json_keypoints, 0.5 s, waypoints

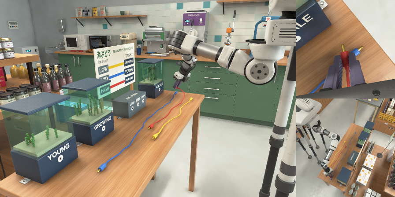R 715 -453 61, 46 -21 -86, -41 -91 0, 13. Base. Camera 287 915 459, 40 -86 -32, -91 -42 -1
{"arm": {"points": [659.9, -428.2, 164.9, 721.5, -438.3, 61.0, 707.8, -468.5, 61.2]}, "base": [0.0, 0.0, 0.000]}

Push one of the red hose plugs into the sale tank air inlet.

{"arm": {"points": [687.9, -446.2, 165.1, 747.9, -437.2, 61.1, 747.7, -457.2, 61.2]}}
